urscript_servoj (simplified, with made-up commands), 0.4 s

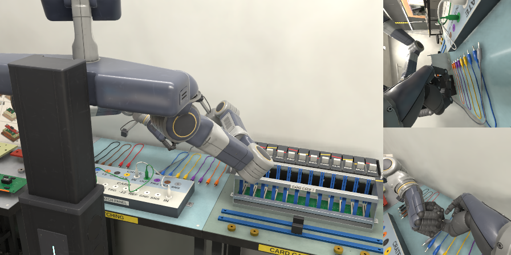R joints 43 55 -72 77 92 -58 10, 539 -58 128, -32 65 -69, 92 40 -6, 12, tips 13 28 124, 15 66 125, 6 43 75, -10 40 66, -22 39 59. L joints 27 64 -85 67 122 -56 -142, 536 -51 99, 49 -62 -62, 78 62 0, 0, tips 18 -38 107, 25 -50 107, 7 -45 63, -10 -43 56, -22 -42 51. Torso joints 560. Base. Camera -829 -551 787, 88 28 -39, 31 -95 1
right: servoj([0.7570, 0.9546, -1.2611, 1.3482, 1.6008, -1.0189, 0.1757])
right: rq_move(224)
right: set_thumb([0.013, 0.028, 0.124])
right: set_index([0.015, 0.066, 0.125])
right: set_middle([0.006, 0.043, 0.075])
right: set_ring([-0.010, 0.040, 0.066])
right: set_little([-0.022, 0.039, 0.059])
left: servoj([0.4649, 1.1093, -1.4911, 1.1650, 2.1352, -0.9834, -2.4763])
left: rq_move(255)
left: set_thumb([0.018, -0.038, 0.107])
left: set_index([0.025, -0.050, 0.107])
left: set_middle([0.007, -0.045, 0.063])
left: set_ring([-0.010, -0.043, 0.056])
left: set_little([-0.022, -0.042, 0.051])
set_torso([0.560])
set_base([0.000, 0.000, 0.0000])

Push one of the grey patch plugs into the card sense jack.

right: servoj([0.7105, 1.0271, -1.2873, 1.3285, 1.5989, -1.0454, 0.2172])
right: rq_move(223)
right: set_thumb([0.017, 0.028, 0.124])
right: set_little([-0.021, 0.038, 0.058])
left: servoj([0.4647, 1.1077, -1.4915, 1.1660, 2.1349, -0.9834, -2.4765])
left: set_thumb([0.021, -0.046, 0.102])
left: set_index([0.021, -0.045, 0.104])
left: set_little([-0.022, -0.042, 0.052])
set_base([0.000, 0.000, -0.0001])
